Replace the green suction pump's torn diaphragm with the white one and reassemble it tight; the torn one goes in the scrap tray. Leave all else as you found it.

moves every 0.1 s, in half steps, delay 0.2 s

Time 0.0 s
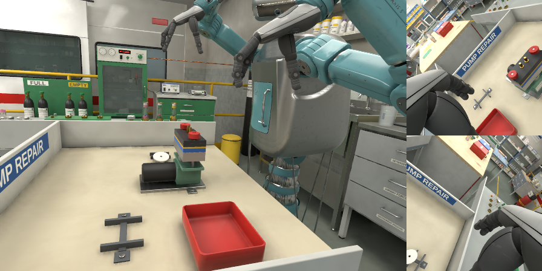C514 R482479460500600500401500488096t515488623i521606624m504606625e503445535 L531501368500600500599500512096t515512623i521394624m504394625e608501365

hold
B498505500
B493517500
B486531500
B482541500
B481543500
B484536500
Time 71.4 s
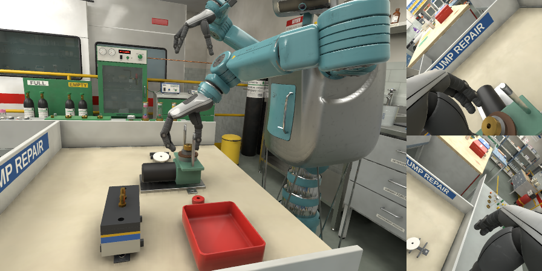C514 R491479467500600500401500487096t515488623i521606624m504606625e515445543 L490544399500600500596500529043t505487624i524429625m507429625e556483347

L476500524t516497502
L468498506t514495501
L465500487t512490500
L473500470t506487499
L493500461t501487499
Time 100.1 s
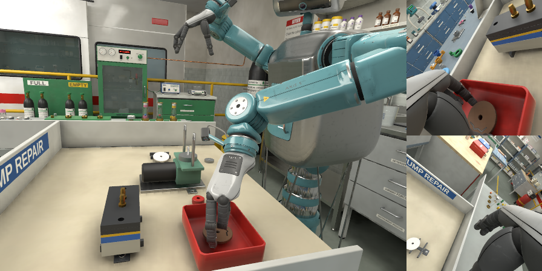C514 R491479467500600500401500488096t515488623i521606624m504606625e515444543 L511566344500600500532500595035t515487624i515419625m506455563e579488338

Lt500506500i500494500m500501506
hold
Lm500500506
Lm500500506
Lm500500505
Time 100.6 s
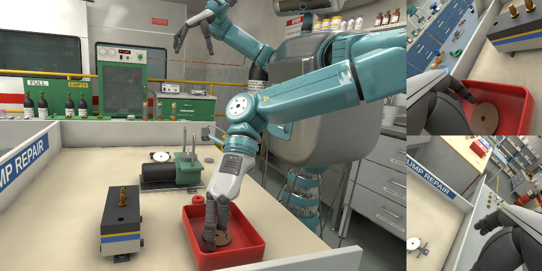C514 R491479467500600500401500488096t515488623i521606624m504606625e515444543 L511566344500600500532500595043t515493624i515413626m506456568e579487338

L500496500
L500482500
L499462501m500500501
L495442512500504500500
L491430524501506501500
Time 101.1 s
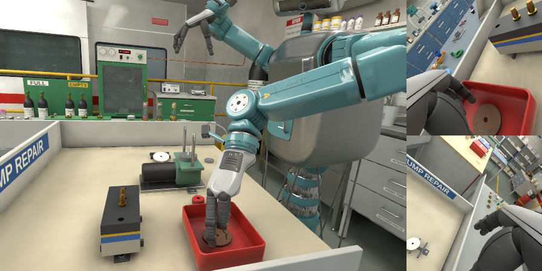C514 R491479467500600500401500488096t515488623i521606624m504606625e515444543 L511563344500600500531500595044t515494624i515413626m506456574e579487338

L482428546503514503500
L473432568504520504500e480480504
L469434578504522504500e471478506
L468434579504522504500
L469436578504522504500
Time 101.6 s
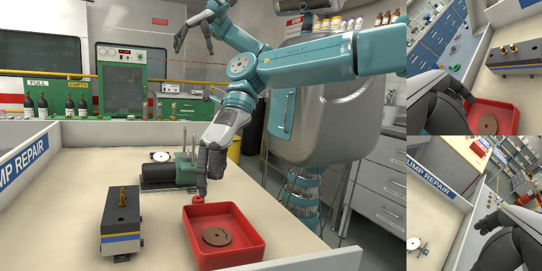C514 R491479467500600500401500488096t515488623i521606624m504606625e515444543 L506545356497600502542499591044t515494624i515413626m506456574e579483337

L467436578505522507500
L465444582505524507500
L464454587506526505500
L464472592506526505500e446480526
L462486595507528507500
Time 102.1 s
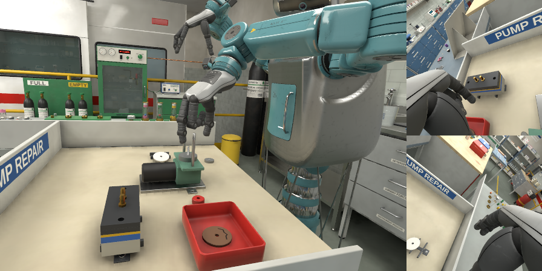C514 R491479467500600500401500488096t515488623i521606624m504606625e515444543 L497529377493600507561499579044t515494624i515413626m506456574e568478341

L459494598507528507500
L459500598507528507500
L459502598507528507500e445502536
L460502597506528508500e447498541
L462510595506528508500e450504543
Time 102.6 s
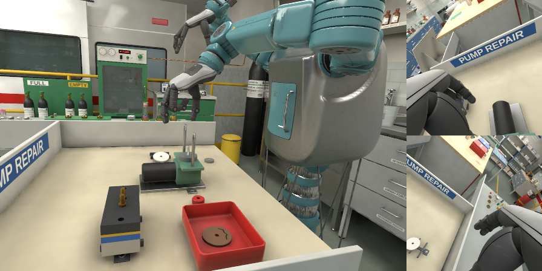C514 R491479467500600500401500488096t515488623i521606624m504606625e515444543 L485526406490598516581498559044t515494624i515413626m506456574e550476351

L463522594506528508500
L468548582506524505500
L472570569504520504500
L476584559504518504500
L477588552504516504500e477546534
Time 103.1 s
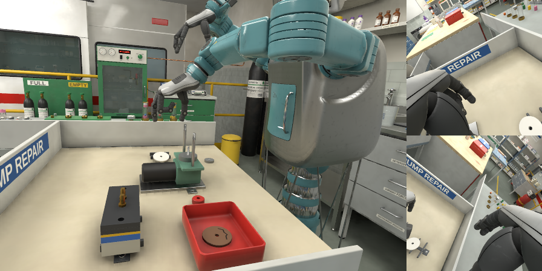C514 R491479467500600500401500488096t515488623i521606624m504606625e515444543 L476533427489597522591501541044t515494624i515413626m506456574e539479361

L481584545503514506500
L486576536503510506500
L492562520
L497542506501502501500
L500522500
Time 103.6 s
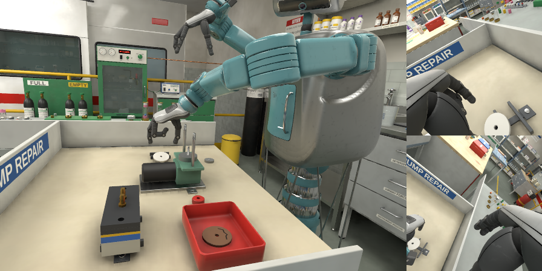C514 R491479467500600500401500488096t515488623i521606624m504606625e515444543 L470555440489596526596503529044t515494624i515413626m506456574e533494371

hold
hold
hold
L497510503
L496520504
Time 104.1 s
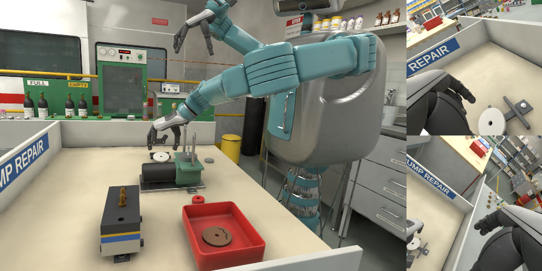C514 R491479467500600500401500488096t515488623i521606624m504606625e515444543 L470558440489596526596503528044t515494624i515413626m506456574e533496371

L495528506500500497500e493508513
L495530506
L496526507
L499520507
L500510503
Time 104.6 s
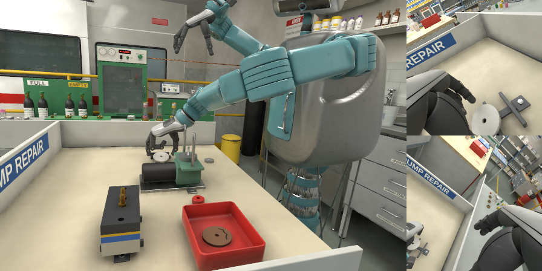C514 R491479467500600500401500488096t515488623i521606624m504606625e515445543 L469564441490596526596502528044t515494624i515413626m506456574e532498373

L500504500
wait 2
Lt500497500i500502500
Lt500495500i500505500
Lt500495500
Lt500495500i500505500
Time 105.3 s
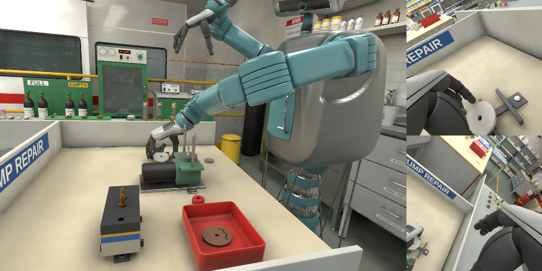C514 R491479467500600500401500488096t515488623i521606624m504606625e515445543 L469566442490596526596502528043t515493624i515414626m506456574e532500375

Lt500496500i500505500
Lt500496500i500505500
Lt500496500i500505500
Lt500498500i500502500
Lt500494500i500506500m500500498
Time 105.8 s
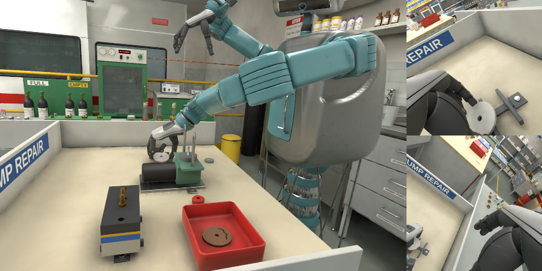C514 R491479467500600500401500488096t515488623i521606624m504606625e515445543 L469566442490596526596502528033t515487624i515421626m506456574e532500375

Lt501491499i501509499m500500497
Lm500500497
Lt501489499i501510499m500500497
L500498500m500500497
L500482500m500500497
L500462497t500490499m500500497
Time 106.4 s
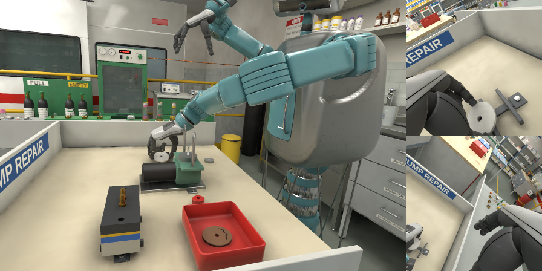C514 R491479467500600500401500488096t515488623i521606624m504606625e515445543 L469566442490596526596502528032t515486624i515422626m506456570e532500375

L504440490497500500500e501462484
L513424480496500499500m500500497e505448474
L521414468494500497500e513442465
L525410458493500496500m500500497e520442461
L528408455490500496500e522440461
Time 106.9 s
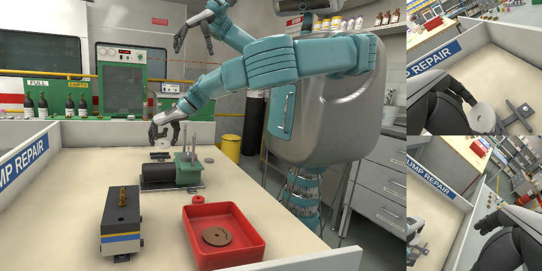C514 R491479467500600500401500488096t515488623i521606624m504606625e515444543 L471552439490596524596503528031t515486624i515422626m506456566e532492371

L530412452488500495500e525446463
L536426440487500493500m500499499e534452460
L542444427487500493500e545458454
L550468419484500494500
L551490414483500492500
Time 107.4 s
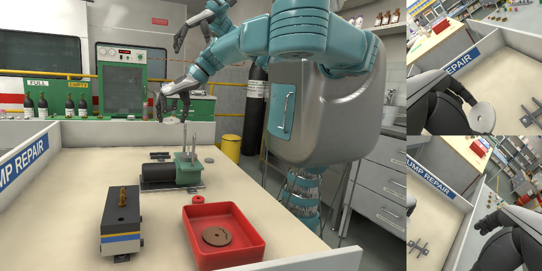C514 R491479467500600500401500488096t515488623i521606624m504606625e515444543 L480530425494599515596502528032t515486624i515422626m506456563e539478360

L549508417483500492500
L542520427484500494500
L526542456490500496500
L511560483e506520497
L501556499499500499500
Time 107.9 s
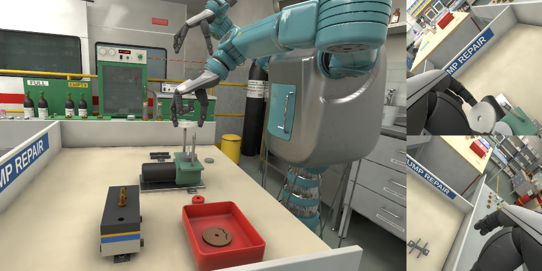C514 R491479467500600500401500488096t515488623i521606624m504606625e515444543 L493531404499600501596501528032t515486624i515422626m506455563e554475348

L500540500
L500522500
hold
hold
hold
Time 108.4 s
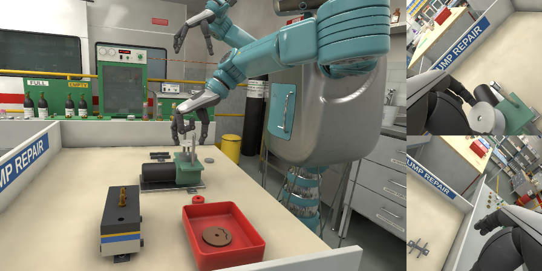C514 R491479467500600500401500488096t515488623i521606624m504606625e515444543 L493542403500600500596500528032t515486624i515422626m506455563e555480347

L499508501
L499516501
L500522500
L501524499
L500526500
L500524500
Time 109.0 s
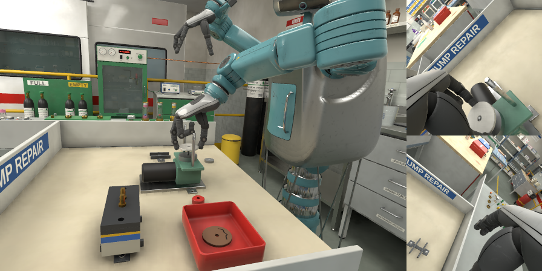C514 R491479467500600500401500488096t515488623i521606624m504606625e515444543 L493545403500600500596500528032t515486624i515422626m506455563e554481348

L500516500
hold
hold
Lt500493499i501508499
Lt500498500i500503500
Lt500501500i500499500
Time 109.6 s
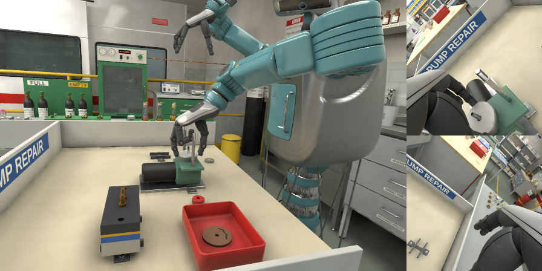C514 R491479467500600500401500488096t515488623i521606624m504606625e515444543 L493549403500600500596500528032t515486624i515422626m506455563e554484348

Lt500501500i500498500
Lt500502500i500498500
Lt500502500i500498500
Lt500505500i500494500m500500502
Lt500506500i500493500m500501505
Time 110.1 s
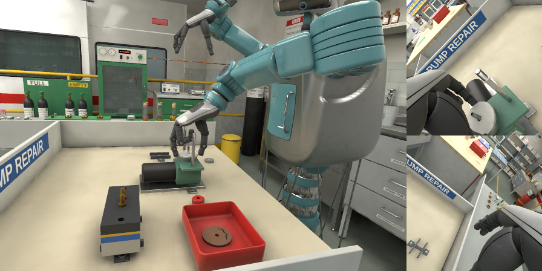C514 R491479467500600500401500488096t515488623i521606624m504606625e515444543 L493549403500600500596500528035t515488624i515419626m506455563e554484348

Lm500500506
Lm500500506
Lt500501500m500500506
L500498500
L500496500m500501503
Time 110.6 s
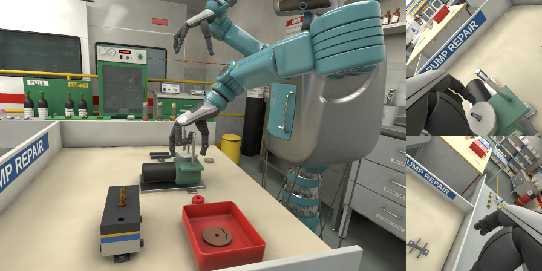C514 R491479467500600500401500488096t515488623i521606624m504606625e515444543 L493549403500600500596500528045t515494624i515412626m506456570e554484348

L500484500
L500468500m500500501
L500446500e505468494
L500432500
L500426500
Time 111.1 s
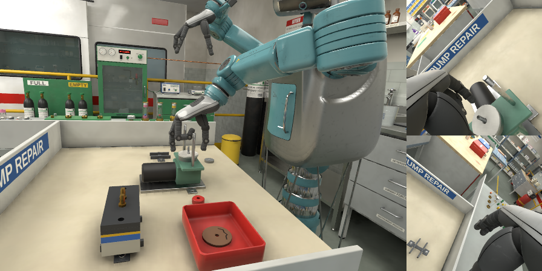C514 R491479467500600500401500488096t515488623i521606624m504606625e515444543 L493544403500600500596500528045t515494624i515412626m506457574e554482348

L500430500
L500446500
L500464500
L499482501
hold
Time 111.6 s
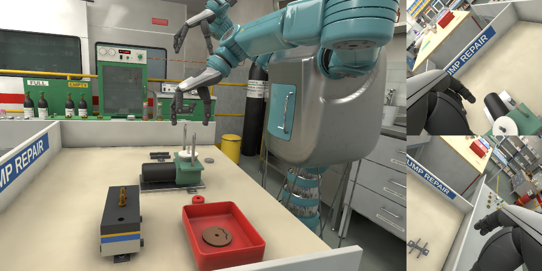C514 R491479467500600500401500488096t515488623i521606624m504606625e515445543 L493527403500600500596500528045t515494624i515412626m506456574e556474347

L500500500
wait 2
Lt500502500i500498500
Lt500507501i500492500
Lt500513500i500486499
Lt500515499i500485498
Lt500511498
hold
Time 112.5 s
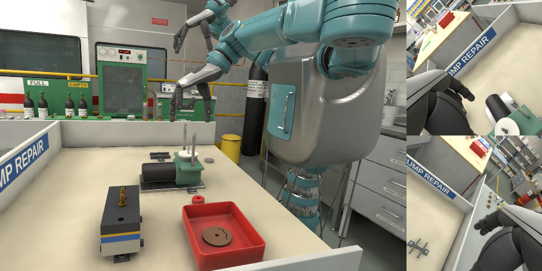C514 R491479467500600500401500488096t515488623i521606624m504606625e515445543 L493526403500600500596500528056t515501625i515404626m506456574e556473347

hold
hold
L505500513t500497501i500502501
L510500525t500492502i500508502
L514500538t500489501i500511501
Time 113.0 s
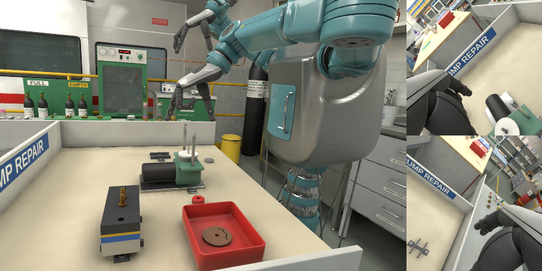C514 R491479467500600500401500488096t515488623i521606624m504606625e515445543 L493526403500600500596500528072t515512623i515394624m506456574e556473347

L519500544t500488501i500512501
L522500550t500491498i500511494e466490528
L521498551t500491493i500512488e465486530
L519498553t500489486i501512483e462488536
L521502551t501489484i501510487
